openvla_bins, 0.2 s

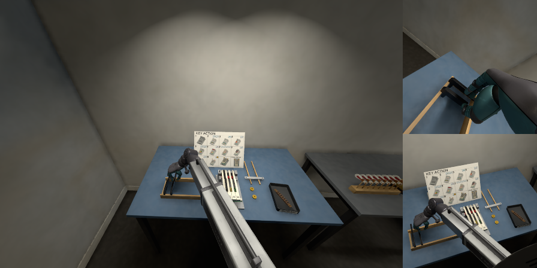R -174 296 890, 0 84 55, -100 -1 2, 20, tips 15 30 122, 24 65 123, 6 65 123, -9 31 78, -18 32 70. Base. Camera 872, 0 -83 -56

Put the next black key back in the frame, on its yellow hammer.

116 143 138 127 129 128 53 128 128 128 128 128 128 128 128 128 128 128 128 128 128 128 128 128 128
